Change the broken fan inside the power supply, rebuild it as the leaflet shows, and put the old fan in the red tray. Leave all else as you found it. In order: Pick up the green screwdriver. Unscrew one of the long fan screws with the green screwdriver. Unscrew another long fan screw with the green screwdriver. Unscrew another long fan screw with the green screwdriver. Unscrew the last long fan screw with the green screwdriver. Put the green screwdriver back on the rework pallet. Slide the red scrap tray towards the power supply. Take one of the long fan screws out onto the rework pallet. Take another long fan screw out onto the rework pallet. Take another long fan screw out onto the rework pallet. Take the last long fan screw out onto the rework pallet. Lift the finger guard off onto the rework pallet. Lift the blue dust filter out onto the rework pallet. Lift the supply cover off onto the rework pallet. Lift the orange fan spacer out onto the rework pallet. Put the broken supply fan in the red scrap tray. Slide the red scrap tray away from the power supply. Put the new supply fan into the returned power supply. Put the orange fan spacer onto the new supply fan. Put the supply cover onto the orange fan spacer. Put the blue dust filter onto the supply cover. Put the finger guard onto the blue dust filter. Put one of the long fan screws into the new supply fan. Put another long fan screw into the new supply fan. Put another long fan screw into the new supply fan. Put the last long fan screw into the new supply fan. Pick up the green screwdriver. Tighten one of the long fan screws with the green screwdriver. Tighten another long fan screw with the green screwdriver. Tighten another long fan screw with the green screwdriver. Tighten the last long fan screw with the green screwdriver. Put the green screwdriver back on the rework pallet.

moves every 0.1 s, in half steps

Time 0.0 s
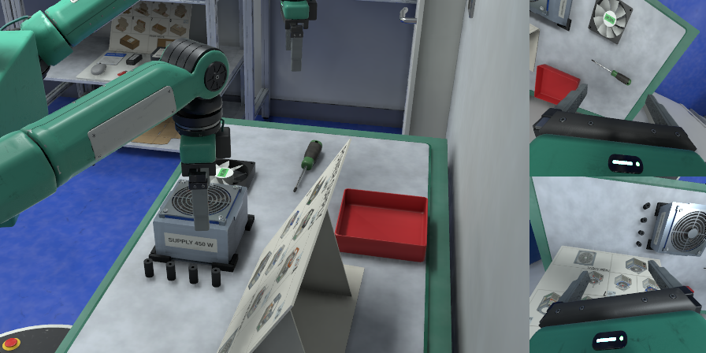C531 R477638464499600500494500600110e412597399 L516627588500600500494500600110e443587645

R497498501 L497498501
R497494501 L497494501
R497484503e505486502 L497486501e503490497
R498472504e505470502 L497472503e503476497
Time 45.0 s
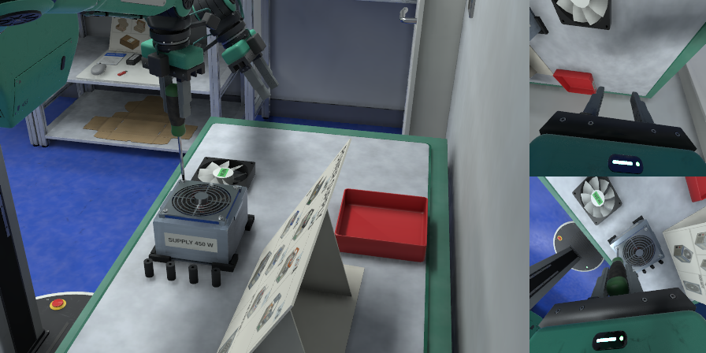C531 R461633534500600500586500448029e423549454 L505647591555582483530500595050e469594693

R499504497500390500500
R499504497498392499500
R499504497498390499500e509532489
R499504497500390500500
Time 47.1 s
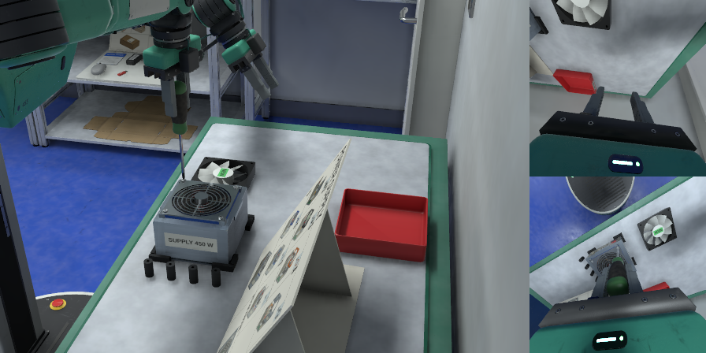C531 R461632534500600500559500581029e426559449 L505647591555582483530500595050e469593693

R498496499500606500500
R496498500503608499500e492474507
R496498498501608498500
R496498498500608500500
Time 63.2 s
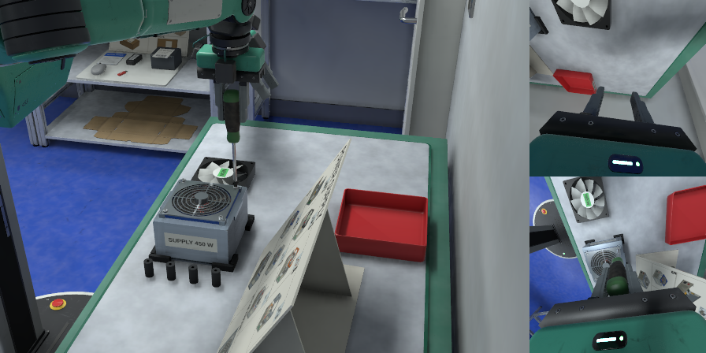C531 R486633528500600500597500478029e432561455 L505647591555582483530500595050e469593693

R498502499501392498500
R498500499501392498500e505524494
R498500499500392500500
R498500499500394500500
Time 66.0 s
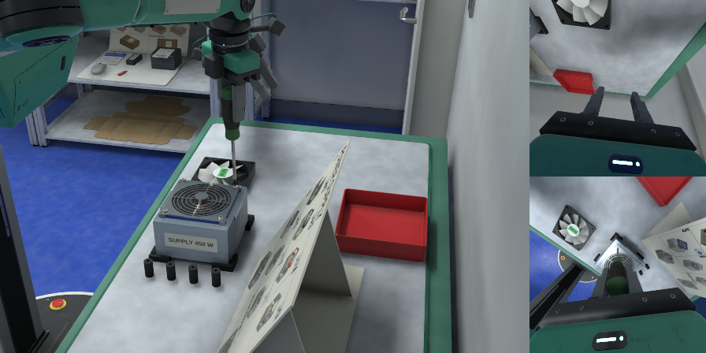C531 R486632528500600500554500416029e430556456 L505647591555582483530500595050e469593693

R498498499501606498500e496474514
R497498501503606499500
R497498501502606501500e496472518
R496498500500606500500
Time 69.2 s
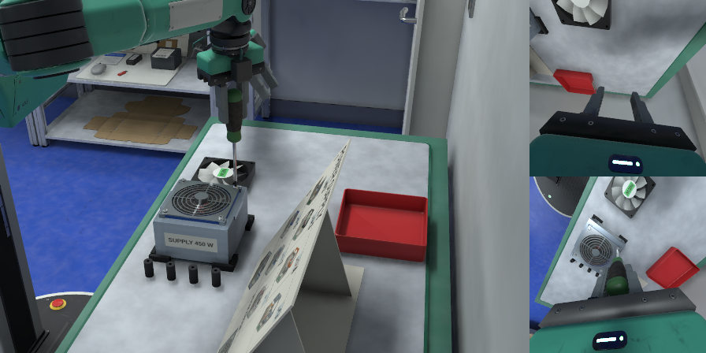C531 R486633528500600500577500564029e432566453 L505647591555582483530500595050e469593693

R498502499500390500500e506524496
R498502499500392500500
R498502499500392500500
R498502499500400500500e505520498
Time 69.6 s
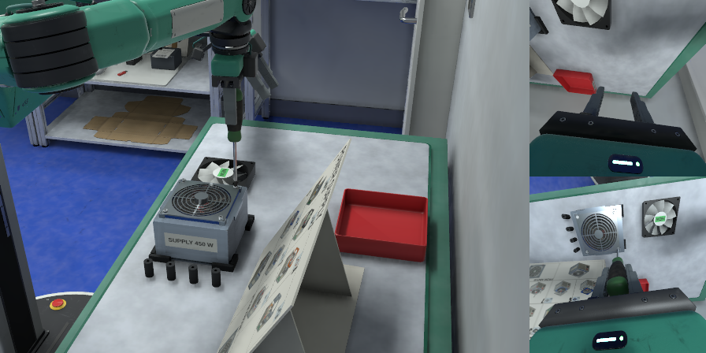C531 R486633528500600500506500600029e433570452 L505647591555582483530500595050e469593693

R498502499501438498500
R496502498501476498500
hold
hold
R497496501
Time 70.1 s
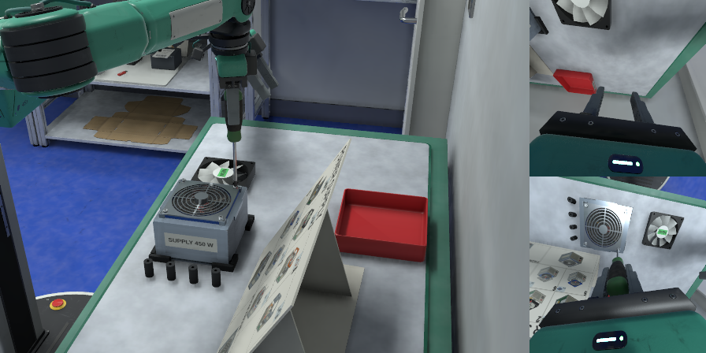C531 R486633528500600500488500599029e433571452 L505647591555582483530500595050e469593693

R497490501500508500500
R498488499500544500500
R498492499502584501500e499484506
R498498499502604501500e498480505
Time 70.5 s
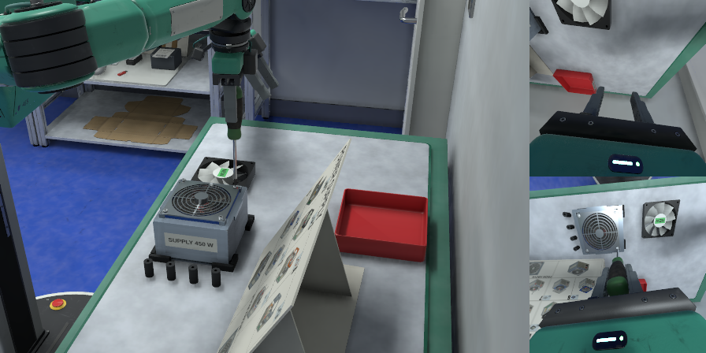C531 R486632528500600500512500599029e433569452 L505647591555582483530500595050e469593693

R496498498500606500500
R496498498500608500500
R498496499501608498500
R496498498501606498500e497480507
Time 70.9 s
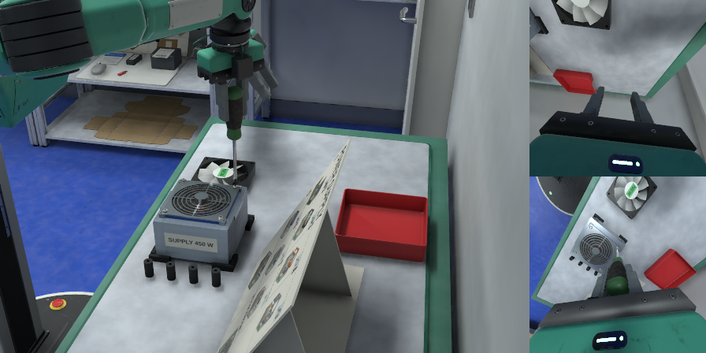C531 R486632528500600500580500559029e432565453 L505647591555582483530500595050e469593693

R496498498502606501500
R496496498502606501500e497478507
R496498498500608500500
R497498501501608498500
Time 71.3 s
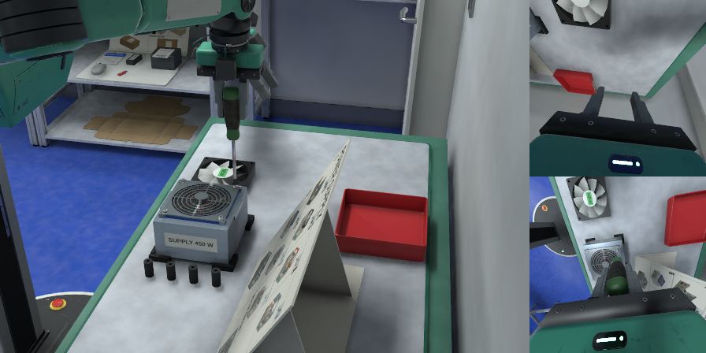C531 R486632528500600500596500472029e431560455 L505647591555582483530500595050e469593693

R497498501501606498500e497478512
R497496501502606501500
R496498500502606501500e498474514
R496498498500608500500
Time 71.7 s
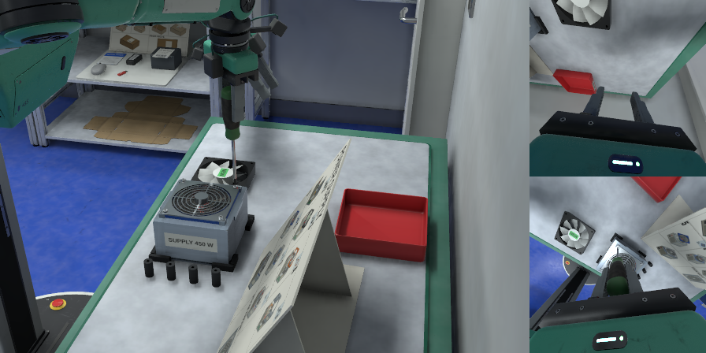C531 R486632528500600501545500411029e430554457 L505647591555582483530500595050e469593693

R496498498500608500500
R497498501500606500500
R497498501500608500500e496470523
R497498501500608500500
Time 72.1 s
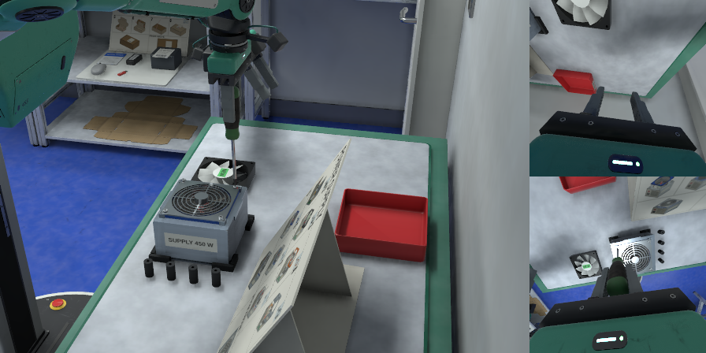C531 R486632528500600500465500406029e429548461 L505647591555582483530500595050e469593693

R497496501501606498500
R498498499500606500500e495468526
R498498499502608501500
R500496500502606501500
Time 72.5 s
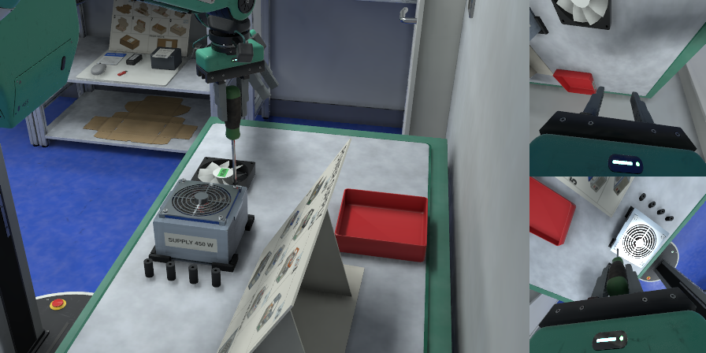C531 R486632528500600500408500461029e427540466 L505647591555582483530500595050e469594693

R498498499500600500500
R498504499500562500500
R498508499500512500500
R496508498500458500500
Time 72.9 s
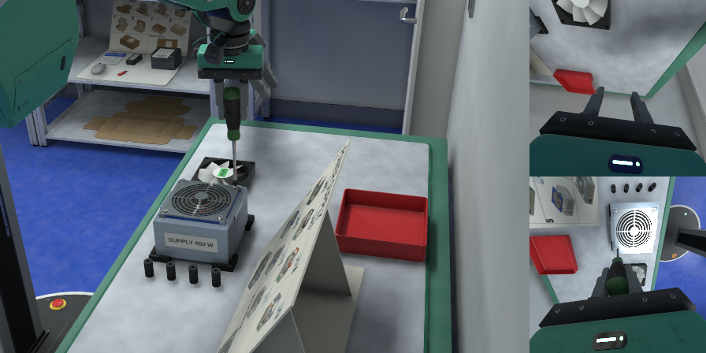C531 R486633528500600500400500506029e426537470 L505647591555582483530500595050e469593693

R496504498500414500500e511530476
R496504498500394500500
R496504498500392500500
R497504497500390500500
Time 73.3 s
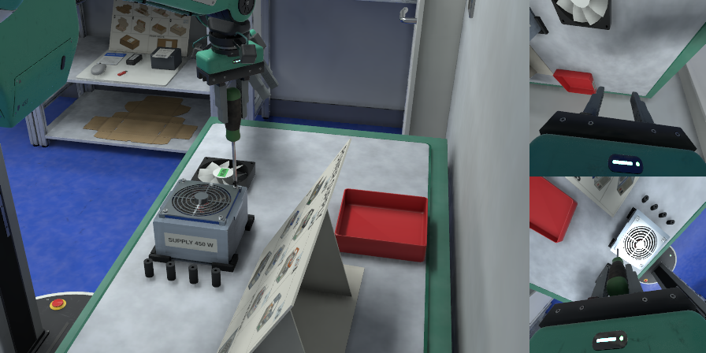C531 R486633528500600499421500439029e428543464 L505647591555582483530500595050e469593693

R497502497500390500500
R497502497500392500500e509536480
R497502497500392500500
R496502498500390500500
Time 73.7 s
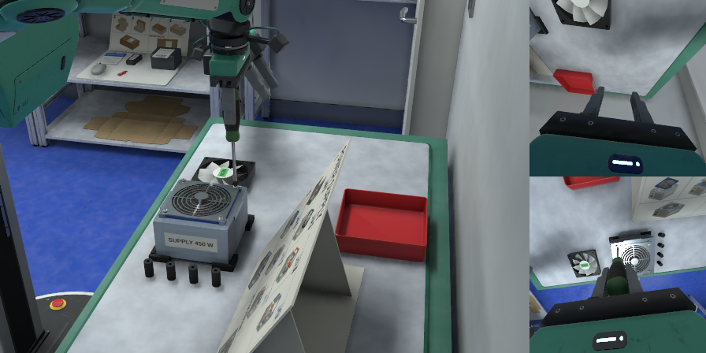C531 R486633528500600500491500400029e429551459 L505647591555582483530500595050e469593693

R498502499500392500500e508532486
R498502499500392500500
R498502499500392500500
R499502497500392500500e508530488
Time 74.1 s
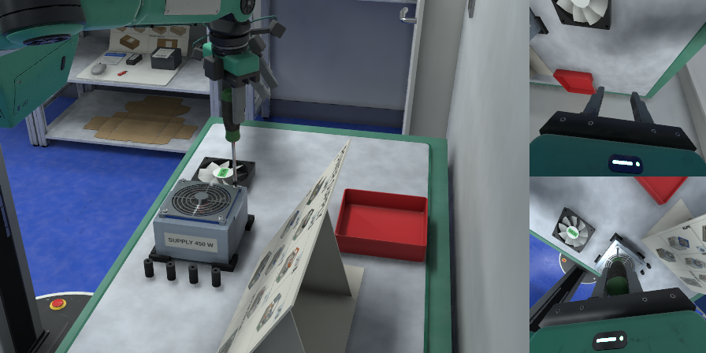C531 R486633528500600499567500425029e431557456 L505647591555582483530500595050e469593693

R499502497500392500500
R498502499501392498500
R498502499501390498500e506528492
R498502499500390500500
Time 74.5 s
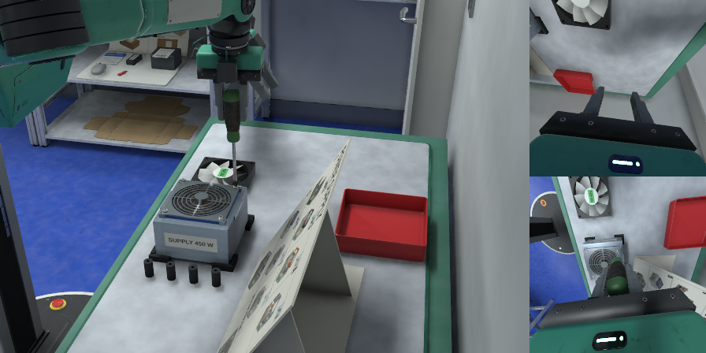C531 R486633528500600500599500487029e432562454 L505647591555582483530500595050e469593693

R498502499500390500500
R498502499500390500500e505524494
R498502499500390500500
R498502499500392500500
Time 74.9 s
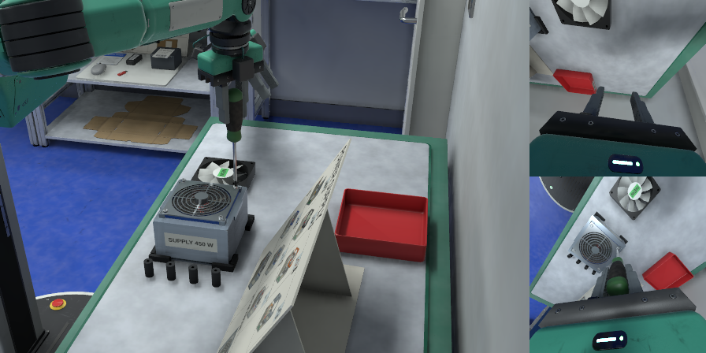C531 R486633528500600500577500564029e433566453 L505647591555582483530500595050e469593693

R498502499500392500500e504524495
R498502499500392500500
R498502499500398500500
R498502499500436500500
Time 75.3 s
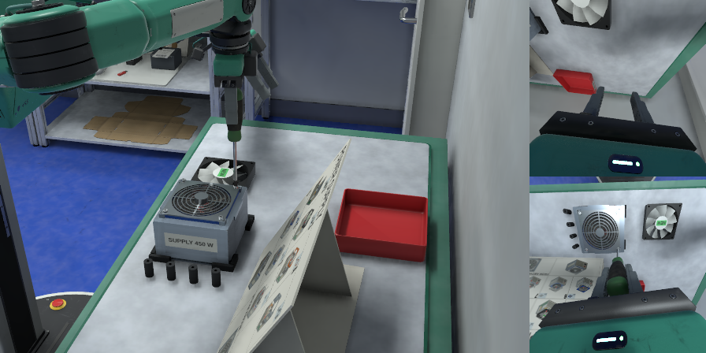C531 R486633528500600500498500600029e433571452 L505647591555582483530500595050e469594693

R498502499501476498500
hold
hold
R498496499500500500500e501494503
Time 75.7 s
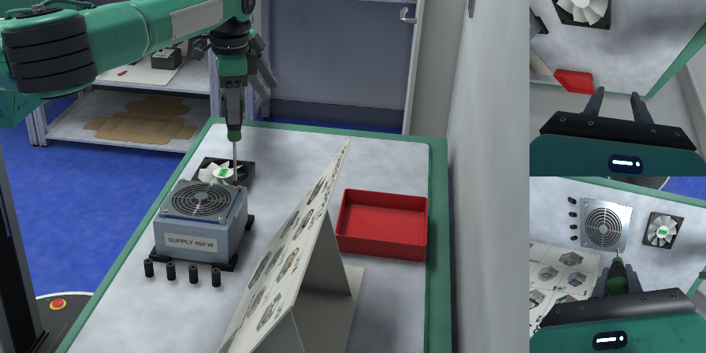C531 R486633528500600500487500599029e433572452 L505647591555582483530500595050e469594693

R498490499500508500500
R498488499500544500500
R496492498501584498500
R496496498503602499500e498482505
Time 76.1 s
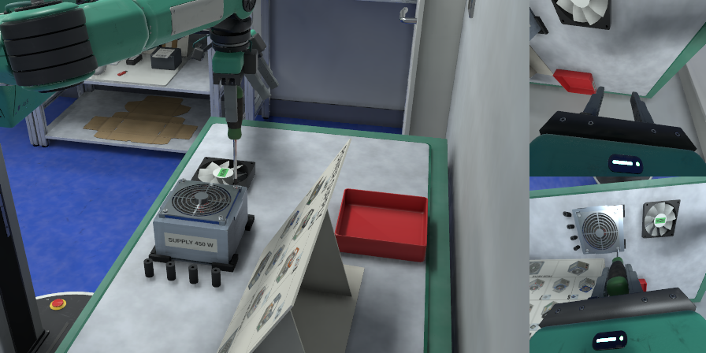C531 R486632528500600500521500598029e433569452 L505647591555582483530500595050e469593693

R498498499502608501500
R498498499502608501500
R498498499500606500500e498482505
R496498498500606500500
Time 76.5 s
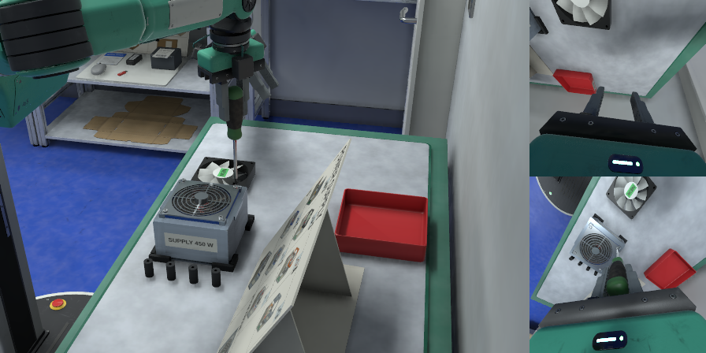C531 R487632528500600500586500551029e432564453 L505647591555582483530500595050e469593693

R496496500501606498500
R496498498501608498500e495478506
R496498498502608501500
R496496500502606501500
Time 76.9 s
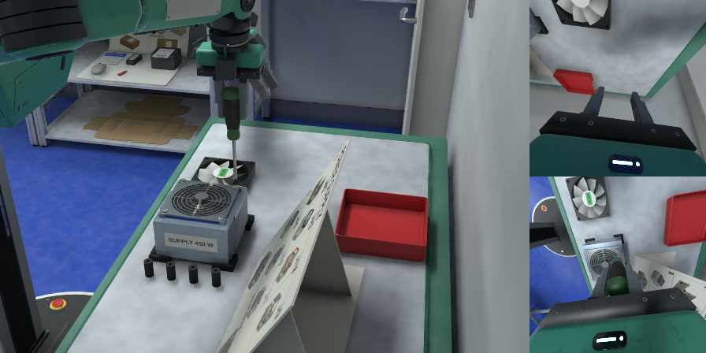C531 R486632528500600500596500472029e431560455 L505647591555582483530500595050e469593693

R496498500500606500500e497474512
R497498501501608498500
R497498501500608500500
R496498500502608501500e497474516
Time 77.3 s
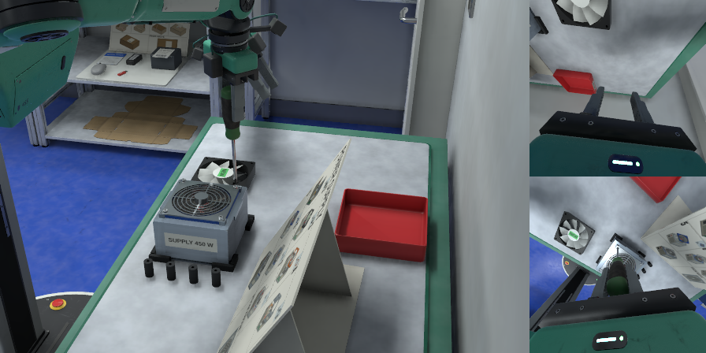C531 R486632528500600500545500411029e430554457 L505647591555582483530500595050e469593693

R496498498500608500500
R498496499500606500500
R497498501501606498500e497472521
R497498501500608500500
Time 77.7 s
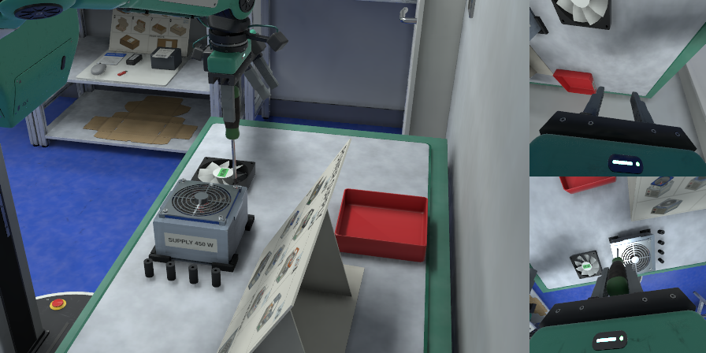C531 R486632528500600500475500403029e428547461 L505647591555582483530500595050e469593693

R498498499502608501500
R498498499502606501500e495468526
R498498499500606500500
R497496501500606500500
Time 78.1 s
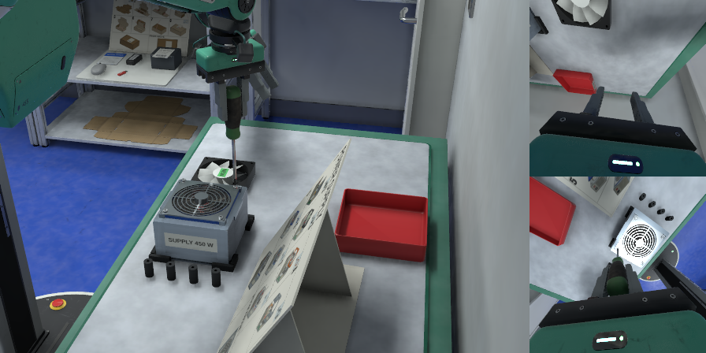C531 R486632528500600500412500452029e427539466 L505647591555582483530500595050e469593693

R497498501500600500500
R498504499500562500500
R497508497500512500500
R496508498500458500500
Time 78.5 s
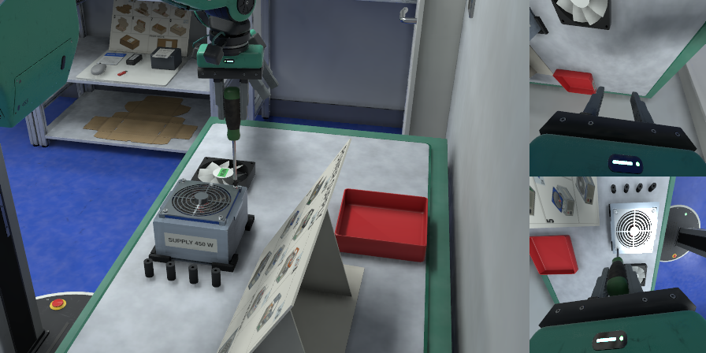C531 R486633528500600500400500508029e426536470 L505647591555582483530500595050e469593693

R496504498500414500500
R496504498500394500500
R497504497500392500500
R497504497500392500500e510538474
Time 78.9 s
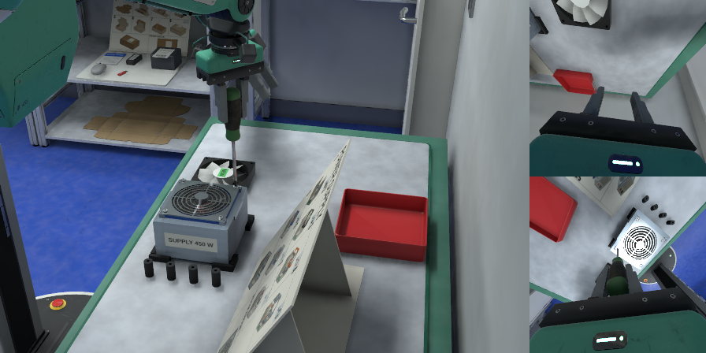C531 R486633528500600500421500438029e428543464 L505647591555582483530500595050e469593693

R497502497500392500500
R498502499500392500500
R499502497500392500500e510536483
R497502497500392500500
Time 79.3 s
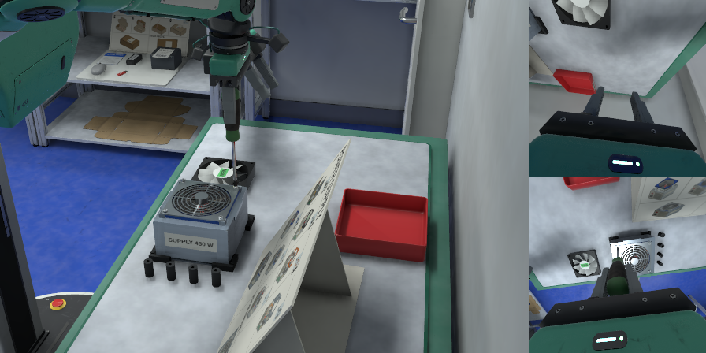C531 R486633528500600500481500402029e429550460 L505647591555582483530500595050e469593693

R496502498501392498500
R496502498500392500500
R498502499500392500500e509530491
R499502497500392500500
